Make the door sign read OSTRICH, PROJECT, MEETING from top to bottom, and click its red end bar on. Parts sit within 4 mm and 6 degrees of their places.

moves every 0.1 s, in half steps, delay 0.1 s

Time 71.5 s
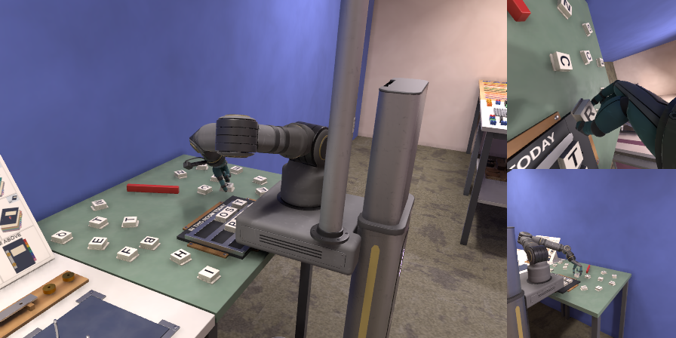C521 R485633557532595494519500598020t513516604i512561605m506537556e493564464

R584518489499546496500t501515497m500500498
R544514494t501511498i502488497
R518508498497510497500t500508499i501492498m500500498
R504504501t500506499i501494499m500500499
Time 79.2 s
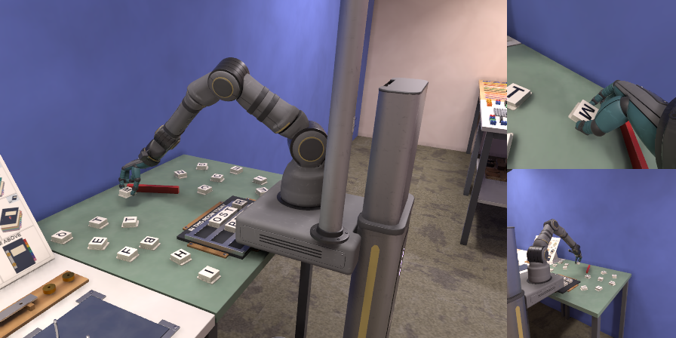C521 R411634545486594469409500541020t514516604i512561605m506537555e487539513

R645498523498420500500t500504500i501497500m500500502
R646500522498420498500t500505499i501495499
R646500522498420498500t500509499i501491499e514498546
R648500522497420497500t500510498i501490498m500500499e509504541
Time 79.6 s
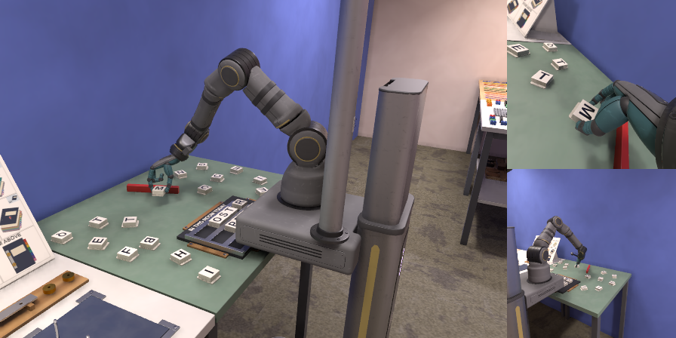C521 R435633548501594467400499496020t513516604i512561605m506537557e492535522

R648500522497420497500m500500498
R648502522497420497500t500509498i501492498
R646500522498420498500t500507499i501493499m500500498
R646500521500420498500t500506499i501494499m500500499
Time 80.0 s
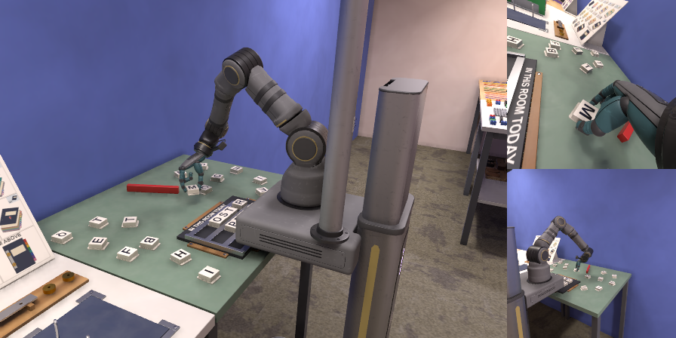C521 R457634551514594470410500457019t513517604i512561605m506537555e494536527

R646500521500420498500t500508499i501492499
R646500521499420496500e504506518
R629500516499430496500e501506512
R599500513499446496500
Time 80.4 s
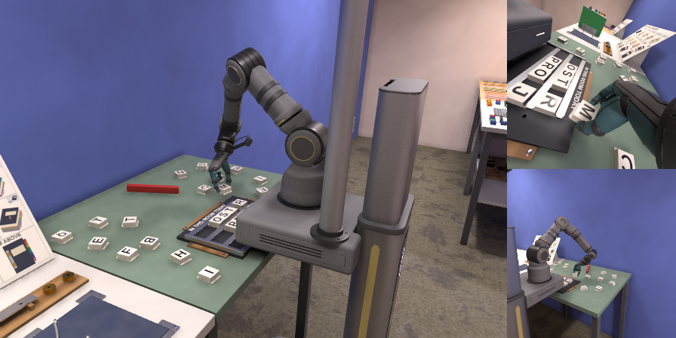C521 R482634555526594480439500421020t513517604i512561606m506537554e496536532

R563500508499466496500t501506499i501494499
Rt501504499i501495499m500500502
Ri501496499
R502500502t500503500i500497500m500500503
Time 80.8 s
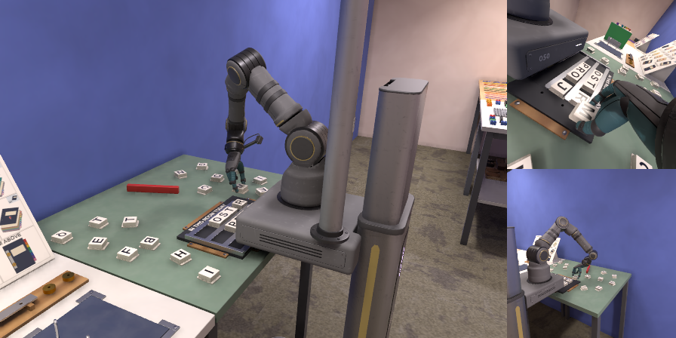C521 R492634556530594485455500411020t513516604i513561605m506537555e496536533

Rt500508499i501493499
Rt500512498i501488498
Rt501514497i502486496m500500498 B495500500
Rt500511498i501490497 B483500500
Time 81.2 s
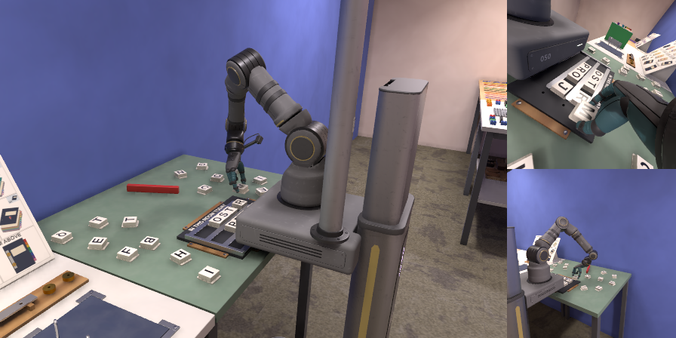C521 R493634556531594485455500411019t513517604i513560605m506537557e496537533

Rt501508499i501493499 B467500500
Rt501507499i501494499m500500499 B453501500
Rt501511498i501489498 B444501500
Rm500501498 B443501500
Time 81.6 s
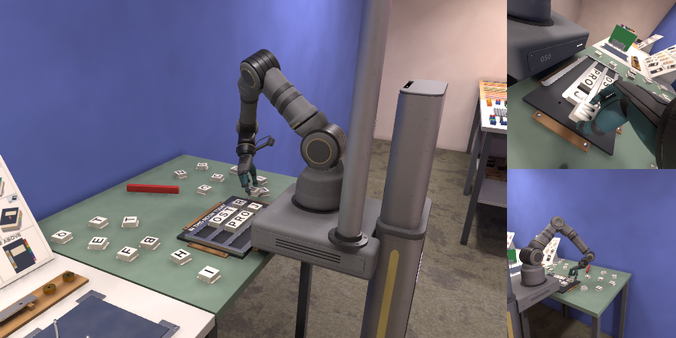C521 R508634549531594485455501411019t513517604i513561605m506537555e511537525

Rt500510498i501489498 B449500500
Rt500509498i501491498 B460500500
Rt500508499i501492499 B476500500
Rt500507499i501493499m500500501
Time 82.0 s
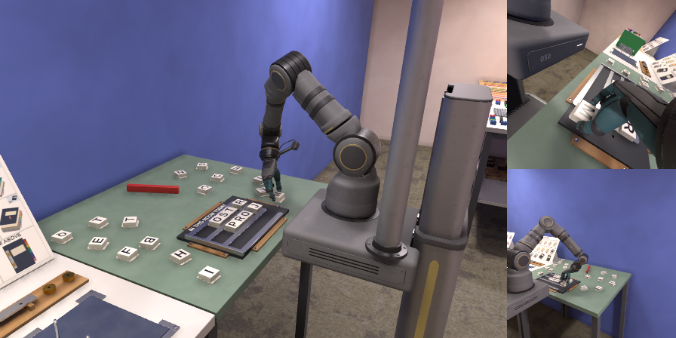C521 R523633541531594485455500411020t513517604i512561605m506538553e526537518

hold
Rt500506499i501494499m500499502
Rt501505499i501495499
Rm500499502
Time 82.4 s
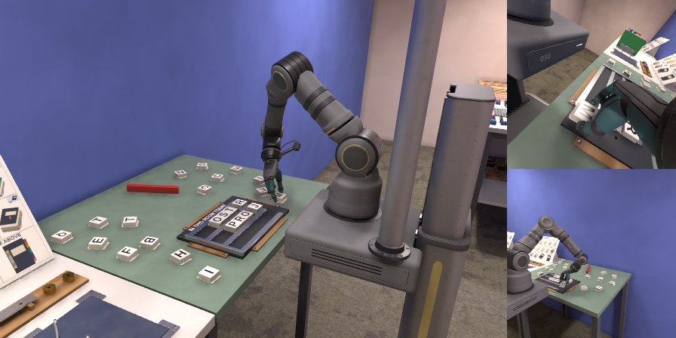C521 R523634541531594485455501411020t513516604i513561606m506537555e526537518

hold
Rt500509499i501492499
Rt500513498i501487497m500501499
Rt501515497i502485496m500501498
Rt501513498i502487497
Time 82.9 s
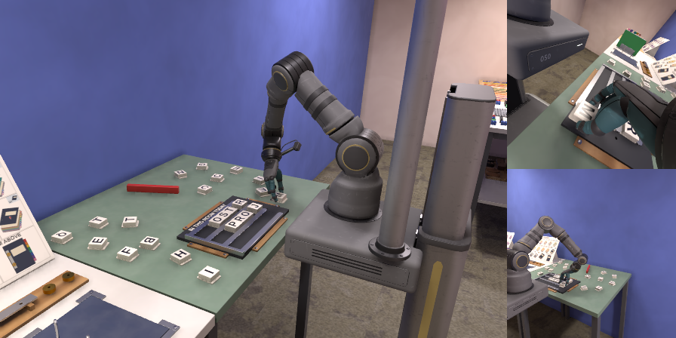C521 R523634541531594485455501411019t513517604i513561605m506537556e526537518

Rt501511498i501490498m500500498
Rt501510498
R500504500t501509499i500492499
R496522501t501507499i501493499
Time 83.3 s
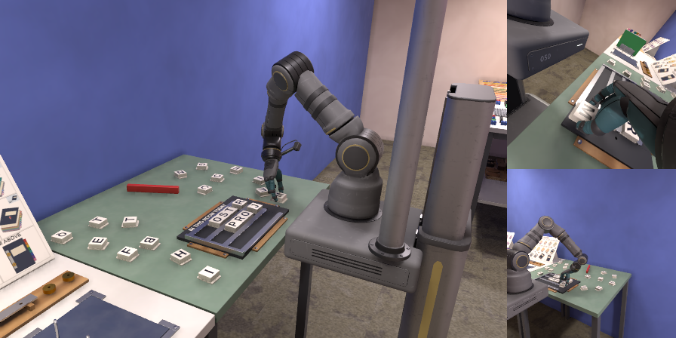C521 R523634541531594485455501411020t513517604i513560605m506537553e526537518

R492544502t500505499i500495499
R492548502t500502500i500498500
R494540499t500499500i500500499
R494520493500500502500t500499500i500501500
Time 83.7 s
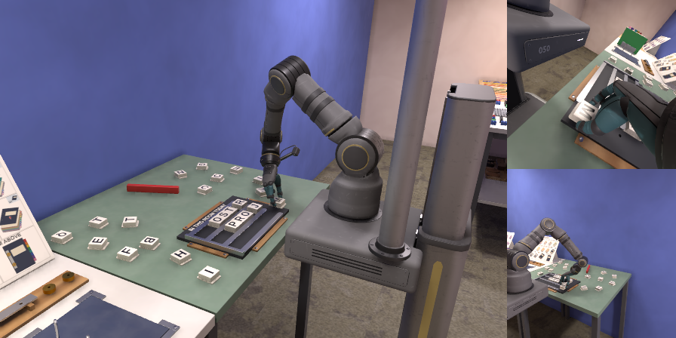C521 R522640541531594485455500411021t513516605i512561606m506537553e523541520

R493508485t500498500i500502500
R488500476t500498500i500502500
R485498469t500495500i500505500m500500502
R481498463t500495500i501506500m500499505
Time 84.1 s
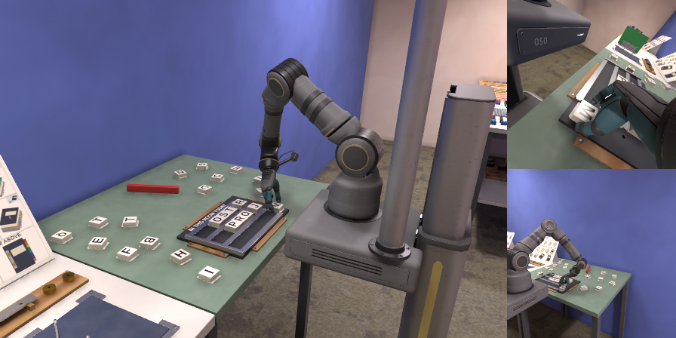C521 R520642539531594485455500410024t513514605i512564605m506537553e523540519

R479498462m500499506
R479498462i500502500m500499506e494492475
R481498463
R488500474m500500503
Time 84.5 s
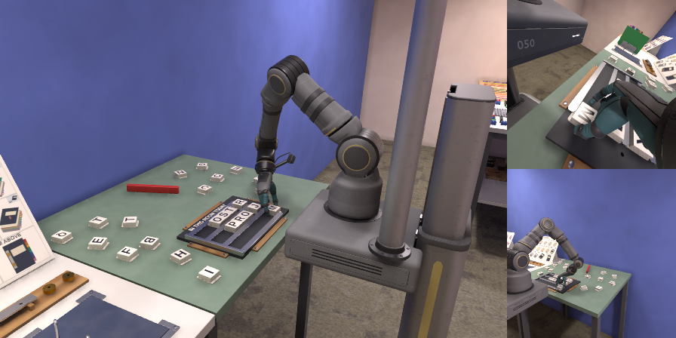C521 R517642532530594485455500410030t513509605i513569605m506536560e523538515

hold
hold
hold
hold
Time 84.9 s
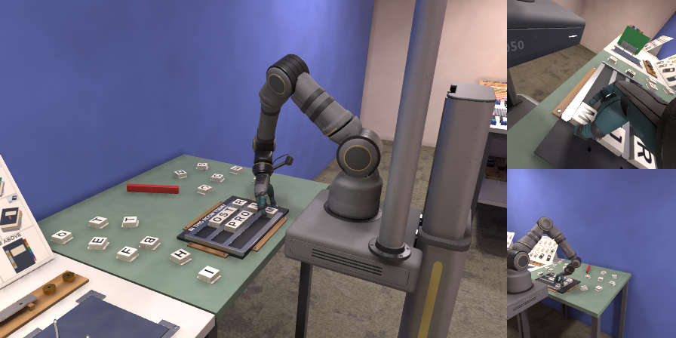C521 R516642530530594485455500411031t513509605i513569605m506536562e522538514

hold
R500480500
R499462504500502500500
R493452522500510502500
R487460550501524504500
R477474587504542507500
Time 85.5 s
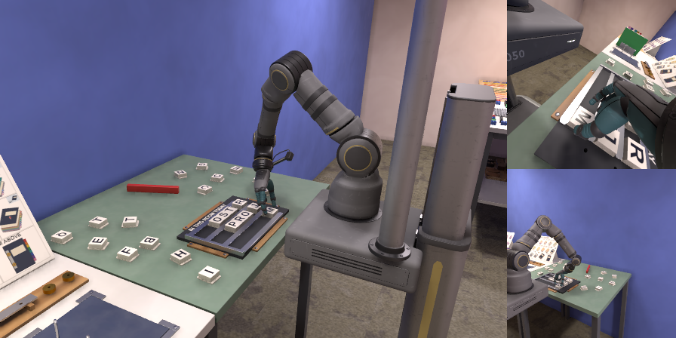C521 R515636531529594485453500412031t513509605i513569605m506536562e526535513

R469488620506558509500
R464496639510570510500e505532560
R461500648512574510500e505536560
R461500648512574510500e506536554
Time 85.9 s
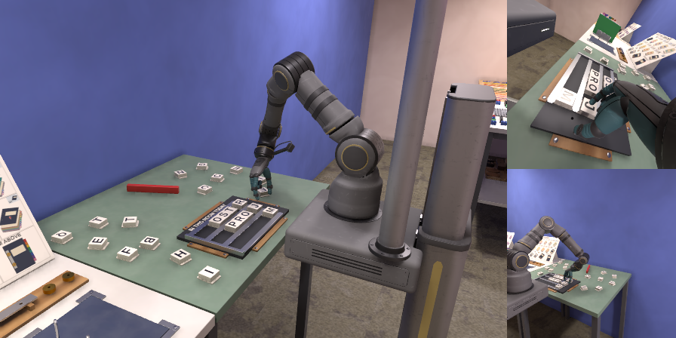C521 R509634550519596480427500432031t513509605i513569605m506536562e527539523

R461500646514574509500
R461500646516574509500
R459500647518574506500
R459500647517574504500
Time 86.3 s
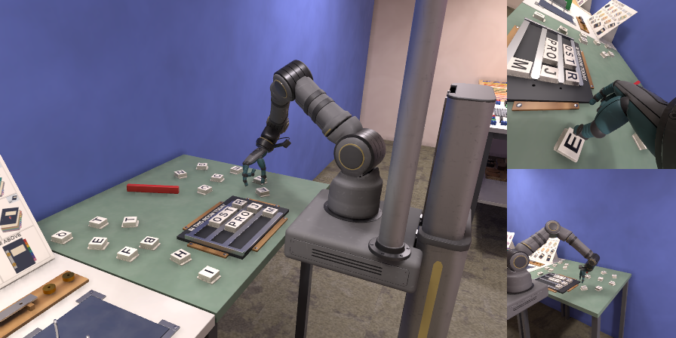C521 R502634575506598482405500469031t513509605i512569605m506536562e528545531

R459500645517574502500
R457500645516574500500
R457502645516574500500
R457508645518574498500e487562525
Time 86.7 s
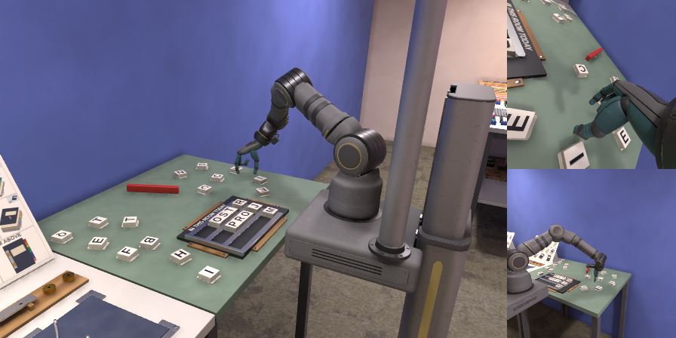C521 R495634600500599489401501511031t513509605i512569605m506536562e528552537

R457518639518572496500e486576528
R464526613516560496500e487574523
R473530582512544497500
R486522546508526500500
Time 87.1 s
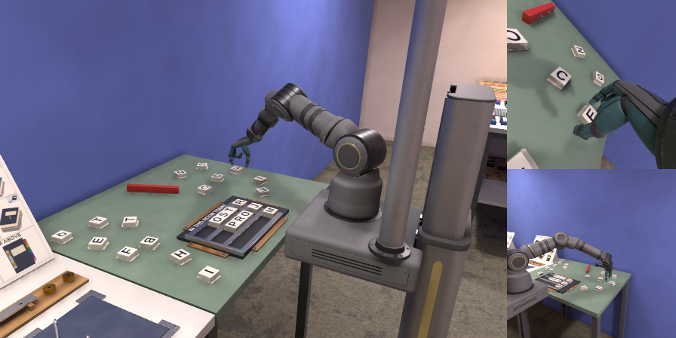C521 R489636620500600497411501545031t513509605i512569605m506536562e527562540

R493512522
R495504507
hold
hold
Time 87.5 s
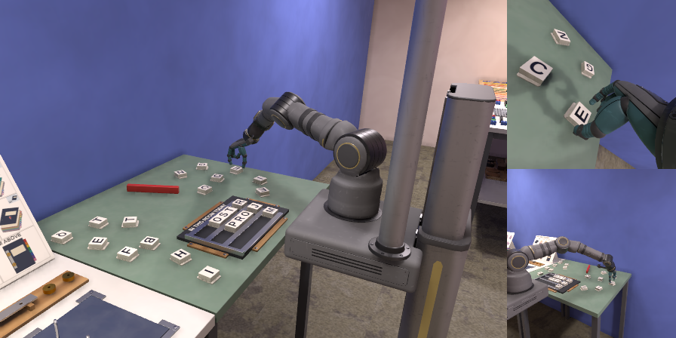C521 R487639626499600500416500555031t513509605i512569605m506536562e527567542

hold
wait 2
R502498498
hold
hold
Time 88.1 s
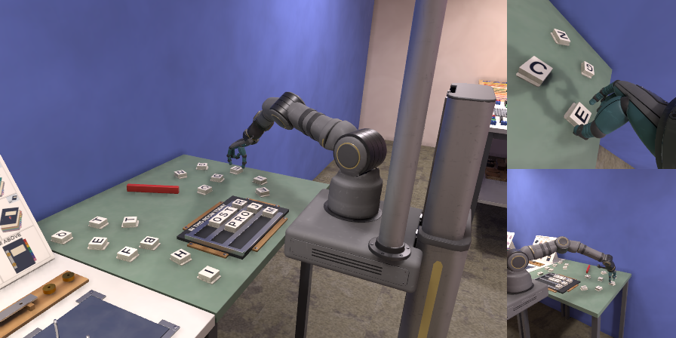C521 R487639626499600500416499555031t513509605i512569605m506536562e527566542

hold
R500512500500500498500
R500524500500498498500t500503500i500497500
R500528500t500505500i500495500
R498524500i500495500
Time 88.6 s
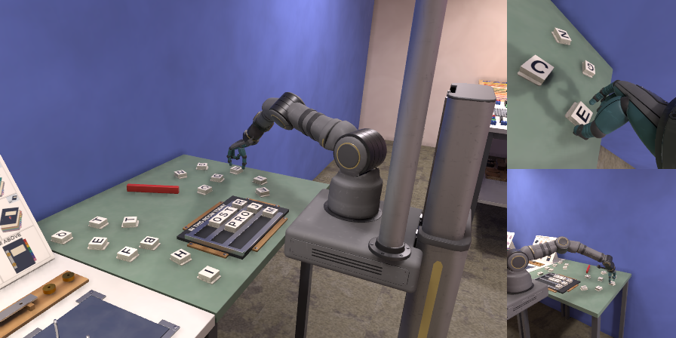C521 R487641626500600500416500554030t513509605i512568605m506536562e527567542

R500514500t500504500i500495500
R500510500t500504500i500496500
Rt499504500
R500498500t500507499i501492499
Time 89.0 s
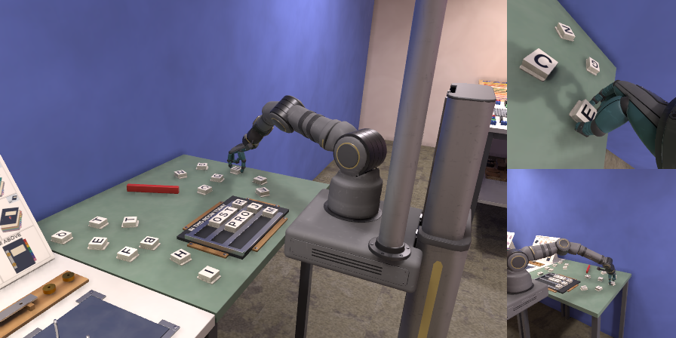C521 R487644626500600500416500554021t513515605i512562605m506536562e527570543

R500480500t502521495i503479494m500500498
R502462498500502500500t503530489i505470488m500500497
R506450482500512500500t502524493i503476492
R513452458500524500500t501518496i503482495m500500497
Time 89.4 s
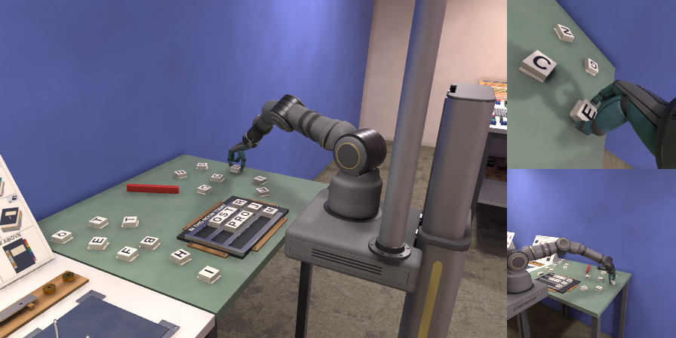C521 R487642626500600500416500554018t513517604i512560605m506536560e527568542

R523458419500544500500t501513497i503486497m500500497e457398407
R533466390498558500500t500509498i502490498
R540478368498570498500t500506499i501493499m500500497
R543490361498574498500t500504499i500495499
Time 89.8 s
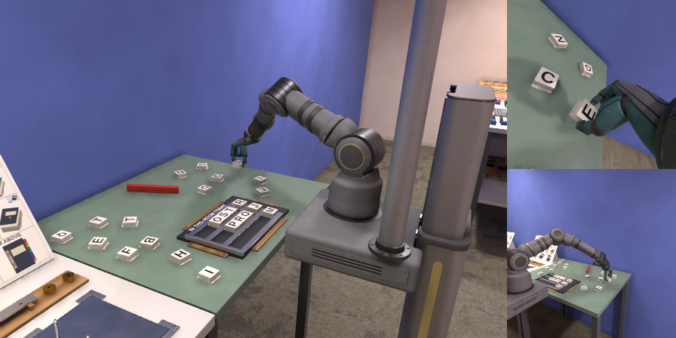C521 R490635615499600500429499570019t513517604i513560605m506536557e521553530

R545498361500576498500t500503499i500497499m500501498
R545502361498576498500m500501500e485456360
R541506364497576497500t500507499i501494499e463506334
R536506367497578497500t501513498i502488498e441566302
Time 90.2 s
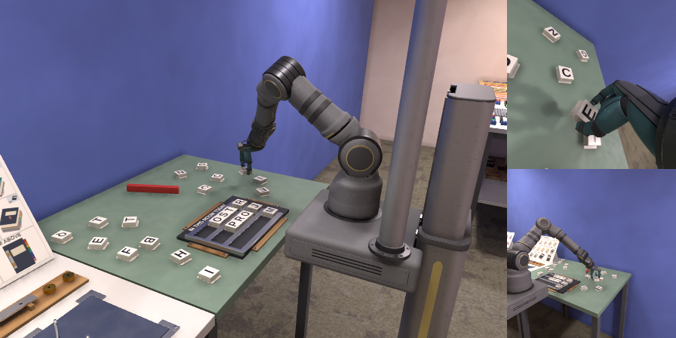C521 R498633589499600499470500595021t513515604i512561605m506537555e518538501

R524500370500580498500t502522495i503479494e444622279
R518494371502584498500t502525493i503476492m500500499
R527494375503578497500t502523494i503477493m500500498
R545502381503568497500t501519496i503482495
